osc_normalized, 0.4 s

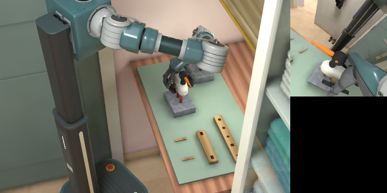R 352 -187 954, -4 -7 -100, -93 37 1, 96, tips 15 -15 122, 24 105 124, 6 106 125, -10 40 63, -21 39 57. Base. Camera -656 -1238 2290, 44 56 -70, 77 -64 -3

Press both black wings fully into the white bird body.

[-0.001, -0.011, -0.017, 0.000, 0.000, 0.000, -0.88, 0.000, 0.000, 0.000, 0.000, 0.000, 0.000, 0.000, 0.000, 0.000, 0.000, 0.000, 0.000, 0.000, 0.000, 0.000, 0.000, 0.000, 0.000]
